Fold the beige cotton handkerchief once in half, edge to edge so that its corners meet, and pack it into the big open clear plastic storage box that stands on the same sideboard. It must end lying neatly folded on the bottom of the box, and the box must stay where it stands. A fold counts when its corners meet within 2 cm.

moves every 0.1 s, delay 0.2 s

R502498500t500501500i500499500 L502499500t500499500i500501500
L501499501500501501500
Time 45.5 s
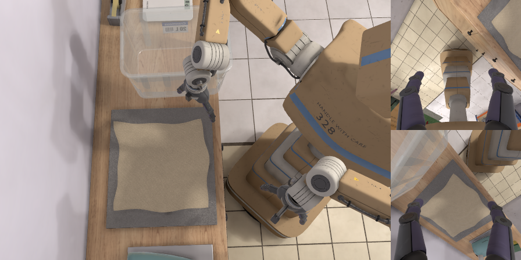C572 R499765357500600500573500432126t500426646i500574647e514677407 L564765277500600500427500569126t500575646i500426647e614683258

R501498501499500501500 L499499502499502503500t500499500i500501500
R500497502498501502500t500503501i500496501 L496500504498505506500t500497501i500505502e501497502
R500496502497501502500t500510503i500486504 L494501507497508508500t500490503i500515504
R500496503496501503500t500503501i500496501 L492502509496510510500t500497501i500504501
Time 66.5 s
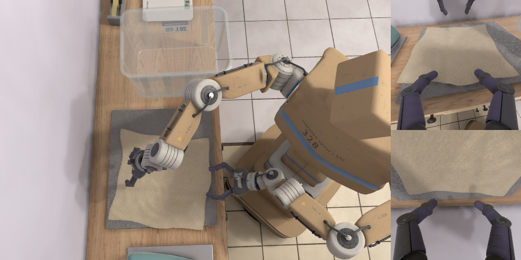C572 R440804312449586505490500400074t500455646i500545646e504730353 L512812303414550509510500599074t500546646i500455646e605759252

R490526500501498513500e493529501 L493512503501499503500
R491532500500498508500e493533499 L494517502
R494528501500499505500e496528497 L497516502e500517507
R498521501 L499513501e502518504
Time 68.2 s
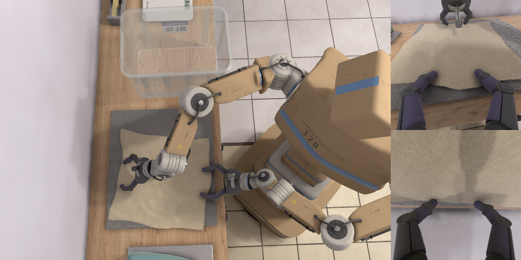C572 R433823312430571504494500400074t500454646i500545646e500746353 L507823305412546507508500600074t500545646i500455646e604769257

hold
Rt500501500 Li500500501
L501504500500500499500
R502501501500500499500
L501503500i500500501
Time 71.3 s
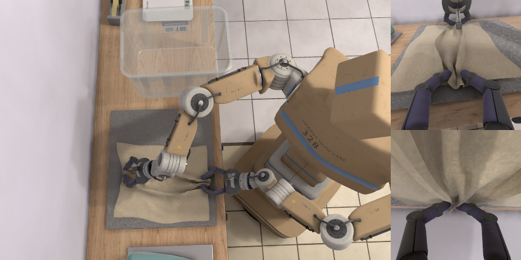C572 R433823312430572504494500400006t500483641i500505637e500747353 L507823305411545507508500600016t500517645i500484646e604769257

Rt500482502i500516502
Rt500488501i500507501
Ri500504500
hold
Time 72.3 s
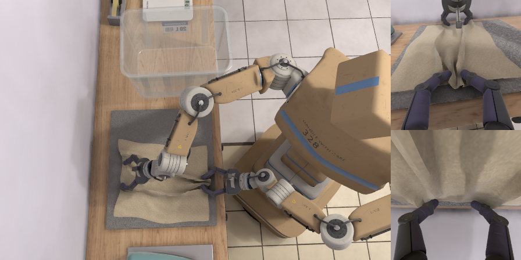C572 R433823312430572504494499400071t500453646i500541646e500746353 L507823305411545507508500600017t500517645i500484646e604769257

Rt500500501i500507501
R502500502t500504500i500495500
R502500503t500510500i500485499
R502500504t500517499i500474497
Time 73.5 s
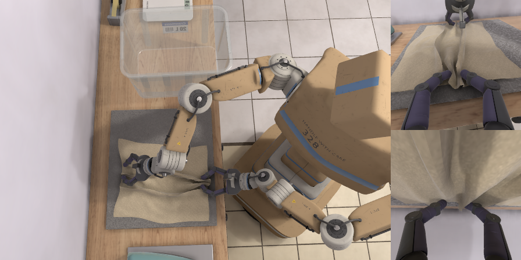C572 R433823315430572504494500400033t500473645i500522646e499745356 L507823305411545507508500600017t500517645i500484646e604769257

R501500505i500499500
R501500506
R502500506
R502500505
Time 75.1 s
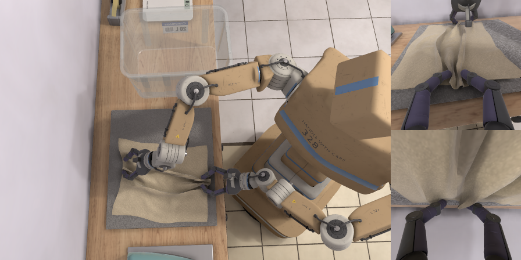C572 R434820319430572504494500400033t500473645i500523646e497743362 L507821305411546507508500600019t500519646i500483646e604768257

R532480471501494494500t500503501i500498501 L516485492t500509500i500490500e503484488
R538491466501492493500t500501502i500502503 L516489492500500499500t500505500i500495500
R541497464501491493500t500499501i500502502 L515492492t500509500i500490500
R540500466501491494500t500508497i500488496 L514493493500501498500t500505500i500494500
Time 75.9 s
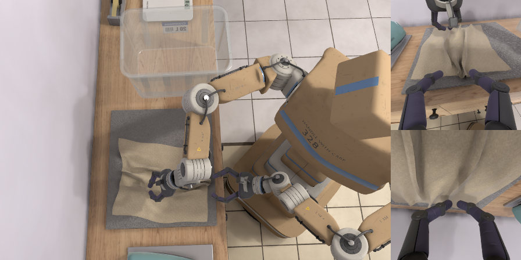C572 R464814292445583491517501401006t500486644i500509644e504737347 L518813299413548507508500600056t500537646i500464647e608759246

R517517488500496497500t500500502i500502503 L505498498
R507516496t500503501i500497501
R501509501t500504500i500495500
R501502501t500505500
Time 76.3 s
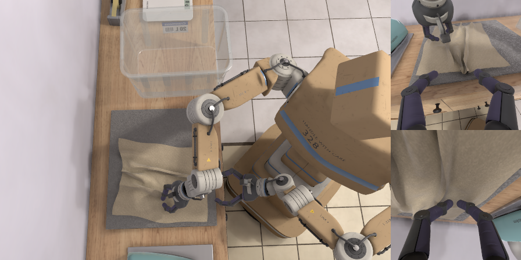C572 R471822286449585488523500403003t500488646i500508647e506740343 L520812298414550508509500600073t500545646i500455647e609758244

Rt500505500i500495500 L502498500
Rt500505500i500495500
Rt500506500
Rt500507499i500495499
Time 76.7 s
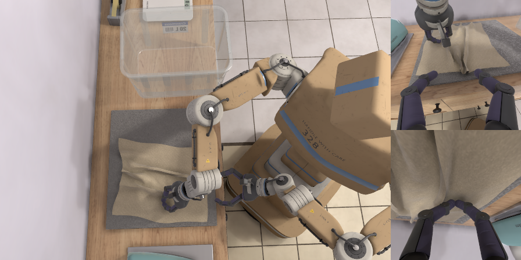C572 R471822286449585488523500403000t500492647i500505648e506741343 L520812298414550508509500600074t500545646i500455647e609758244

Rt500506498i500493497
R501500500t500518490i500474485
Rt500528482i500459471
R501501501t500533477i500453461
hold
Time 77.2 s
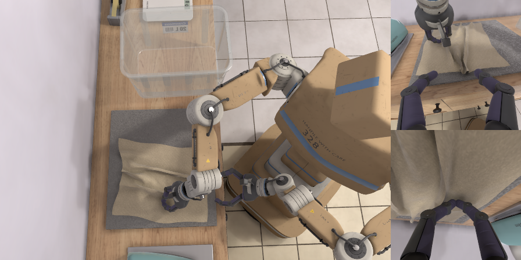C572 R471822286449585488523500403000t500494647i500505648e506741343 L520812298414550508509500600074t500545646i500455647e609758244

R501501500
R502501499t500531478
R502501498
R502501496i500454462
R502501496
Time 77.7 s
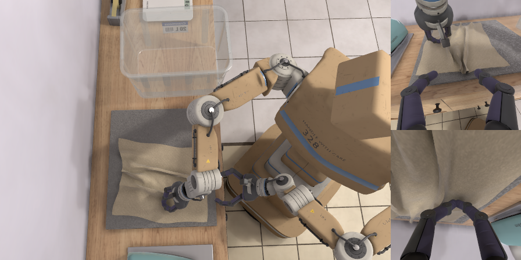C572 R471822285449585488523500403000t500495646i500504648e507741342 L520812298414550508509500600074t500545646i500455647e609758244

R503501496
R503501496
R503501496
R502501496
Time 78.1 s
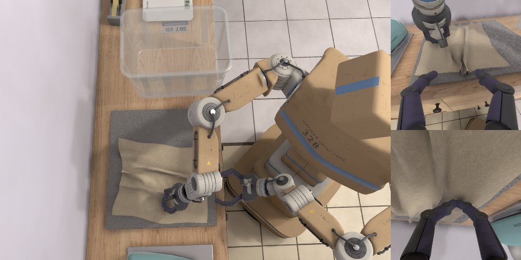C572 R471822284449585488523500403000t500495646i500504648e508741341 L520812298414550508509500600074t500545646i500455647e609758244

R502501496
R503501496
R503502496
R503501496
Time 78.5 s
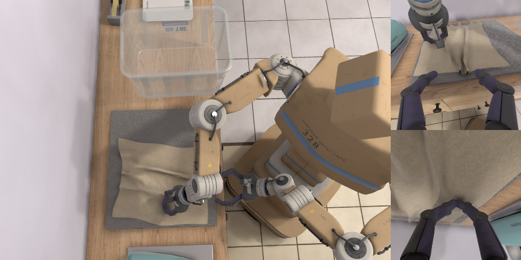C572 R472822282449585488523500403000t500495646i500504648e509742339 L520812298414550508509500600074t500545646i500455647e609758244

R503501496
R502502496
R502501497
R503501497
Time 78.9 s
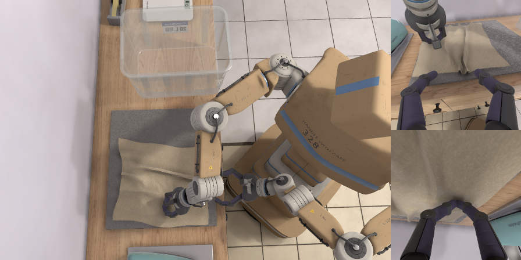C572 R472822280448585488523500403000t500495646i500504647e510742337 L520812298414550508509500600074t500545646i500455647e609758244

R503501496
R503501496
R502501496
R502501496
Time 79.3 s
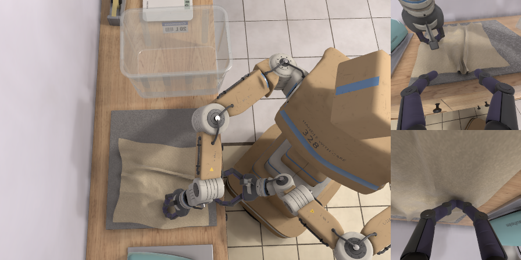C572 R472822279449585488523500403000t500495646i500504647e511742336 L520812298414550508509500600074t500545646i500455647e609758244

R503501496
R503501496
R503501496
R502501496
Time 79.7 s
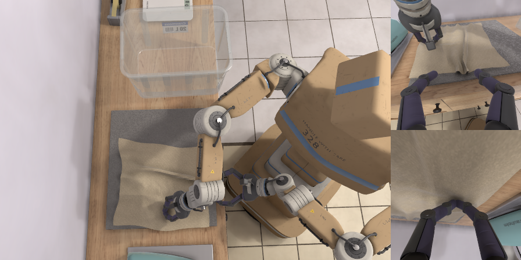C572 R472822277449585488523500403000t500495646i500504647e512743335 L520812298414550508509500600074t500545646i500455647e609758244

R503501497
R503501497
R503501496
R503502496
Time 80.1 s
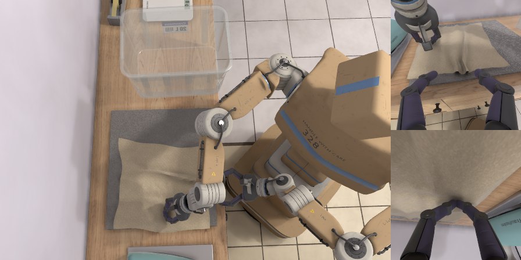C572 R473822275448585488523500403000t500495646i500504648e513743333 L520812298414550508509500600074t500545646i500455647e609758244

R503501497
R503501496
R502502496
R502502496
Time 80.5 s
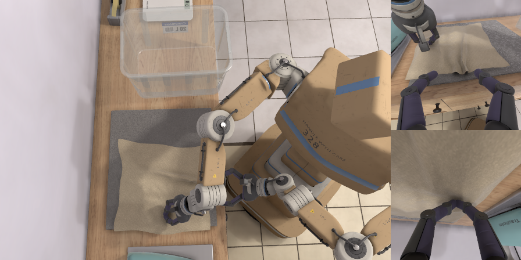C572 R473822274449585488523500403000t500495646i500504647e515744331 L520812298414550508509500600074t500545646i500455647e609758244

R503501496
R503501496
R503502496
R503501497
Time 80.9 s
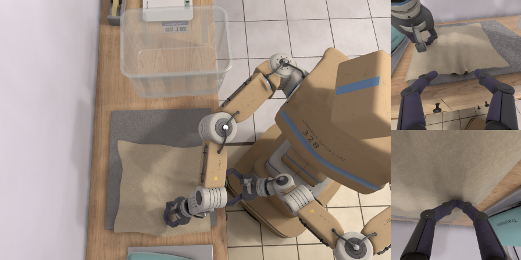C572 R473822272448585488523500403000t500495646i500504647e516744330 L520812298414550508509500600074t500545646i500455647e609758244

R503501496
R503501496
R503501496
R503501496
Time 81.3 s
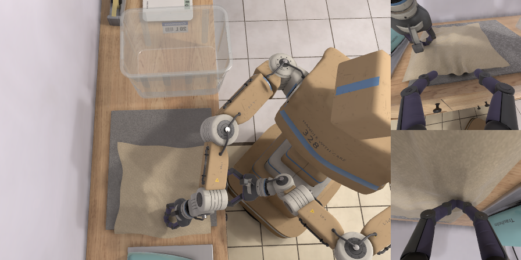C572 R474822270449585488523500403000t500495646i500504647e518745328 L520812298414550508509500600074t500545646i500455647e609758244

R503501496
R502501497
hold
hold
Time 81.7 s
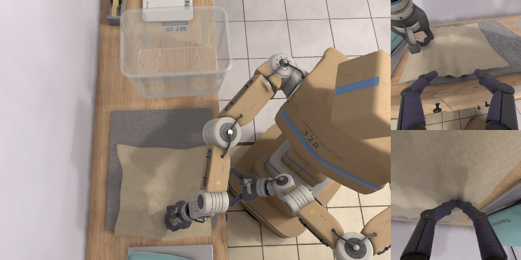C572 R474822269449585488523500403000t500495646i500504648e519745327 L520812298414550508509500600074t500545646i500455647e609758244

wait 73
R502496501t500530480i500457466
R501490502t500527483i500460471 L500499500
R495483506500501501500t500518489i500470480 L499499500500498500500
R489479511500501502500t500507495i500487492 L497499501500497501500
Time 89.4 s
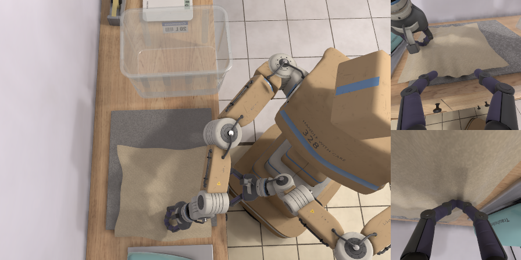C572 R474821269449585488523500403000t500495646i500504648e519744327 L520812298414550508509500600074t500545646i500455647e609758244

R482483517499502503500t500486499i500514498 L496498502500496502500
R475488521499504504500t500495500i500505499 L495499501500495502500
R473493522499504504500t500487501i500515501 L495499501500495501500
R472495523499504504500t500494501i500508501 L495499500500495501500
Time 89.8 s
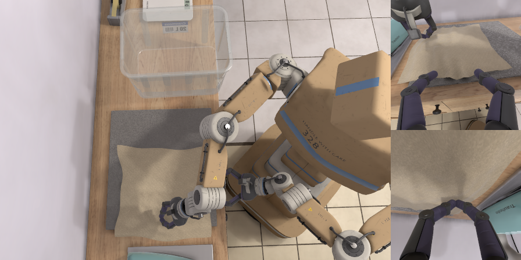C572 R467814274446583488521500402003t500489645i500508646e514741333 L518812298413549504505500600074t500545646i500455647e607759247

R473496523499504505500t500484500i500518500 L495499500500496501500
R473497523500504505500t500496500i500505500 L495500500
R473499522500505505500t500488500i500513500 L495501499500499501500
R473501522499505506500t500496500i500505500 L494502499
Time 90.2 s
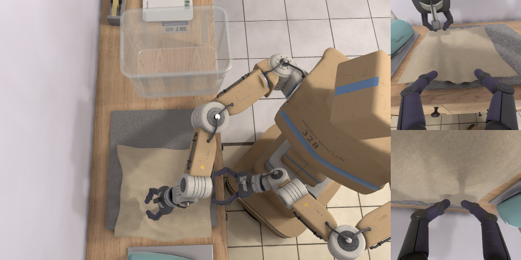C572 R453813284439579491514500401034t500474646i500524647e508741340 L515813298412548498498500600074t500545646i500455647e606761250

R473503523499505506500t500485500i500516500e494504507 L494503500
R474505522500505505500t500496500i500504500e496508504 L494506501
R478510517500504504500t500487500i500513500e497514501 L495511500
R485516511500502503500 L495515500
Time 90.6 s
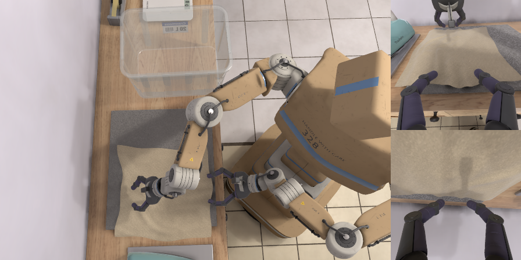C572 R442814293434575495508500400054t500464647i500535647e505743344 L512815298412547498498500600074t500545646i500455647e605762253

R492516506500501502500 L498515499
R498512502 L500510499
R502505500 L501504500
hold
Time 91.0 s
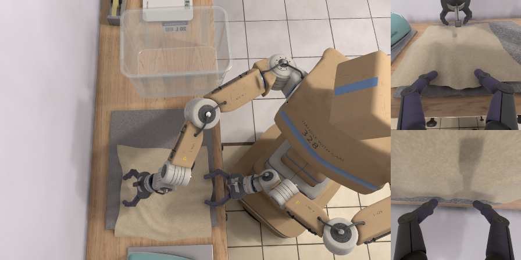C572 R435821297431572497504500400073t500455647i500544647e505748344 L510821297412547498498500600074t500545646i500455647e604764255

hold
Ri500501499
hold
R502500501499500500500i500501500 L501500500499500500500
R502501501498500500500 L501502500
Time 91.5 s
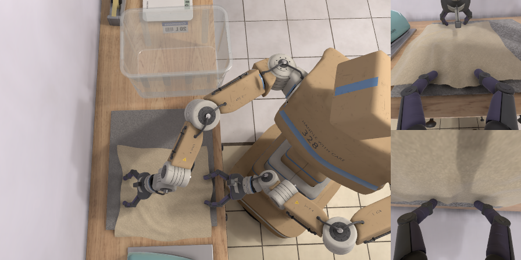C572 R435822297431572497504500400074t500454646i500545646e505748344 L510822297412547498498500600074t500545646i500455647e604765255

R502502501498500500500 L501503500
R502503501 L501503500
Rt500499500 L501504500
L500505500
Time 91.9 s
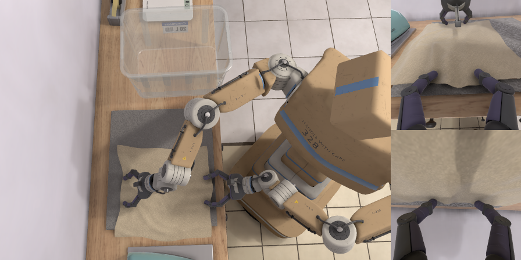C572 R435822297430572496504499400075t500454646i500546647e504749344 L510823297412547498498501600074t500545646i500455646e604765256

Lt500501500
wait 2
Ri500501500
R502502501500500499500t500499500 Li500501501
Rt500502500i500496500 L501503500t500497500i500505500
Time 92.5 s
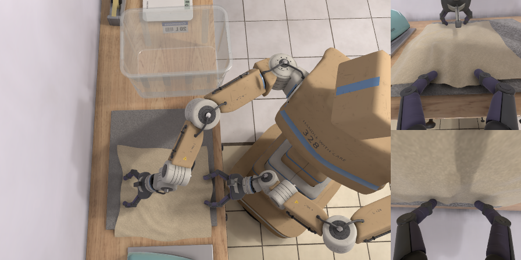C572 R435823297430572496505499400075t500454646i500546647e504749344 L510823297412547498498500600074t500545646i500455646e604765256

Rt500508499i500488499 Lt500492500i500512500
Rt500513499i500481498 Lt500487499i500519498
Rt500513499i500482498 Lt500487499i500518498
Rt500511499 Lt500490499
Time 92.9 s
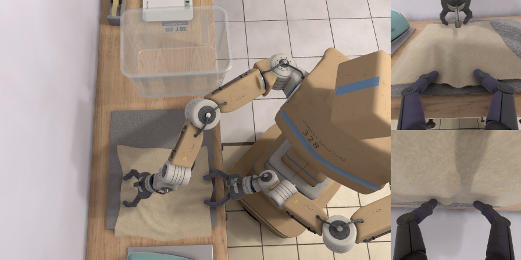C572 R435823297431572497504499400057t500460645i500533646e504749344 L509823298412547498498500600055t500538646i500467646e604765256

R502502500t500507500i500498501 L502503499t500491500i500505500
R502502501t500503501i500505502 L502503500499501499500t500498501i500495502
R502502502i500504502 L501504500t500498501i500495502
R502502502t500502500i500503501 L501504500t500498500i500497501
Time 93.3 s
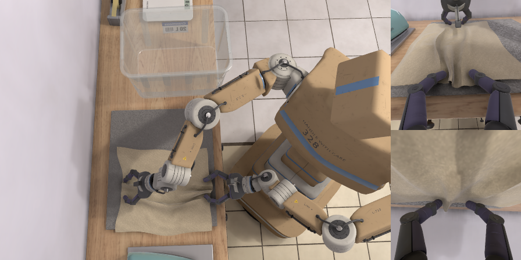C572 R435823298430572497505500400046t500465646i500528646e504749344 L509823298412547499499499600044t500533646i500472645e604765256

R501502502t500502500 L501504501
R501502502 L501504502499501500500
R502502503
R502502503 L502503502499501499500
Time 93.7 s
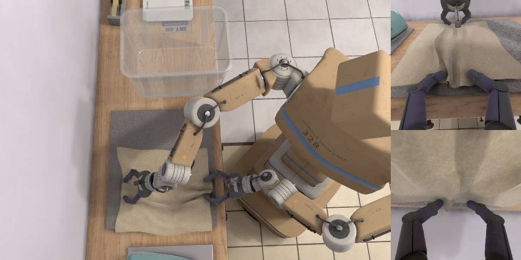C572 R435823298431572496505499400046t500467646i500530646e504748346 L509823299411546499499500600044t500531646i500471646e603765256

R501502503 L502503503
R501502504 L502504504499502499500
R501502504 L502504504
R501502504 L502503504
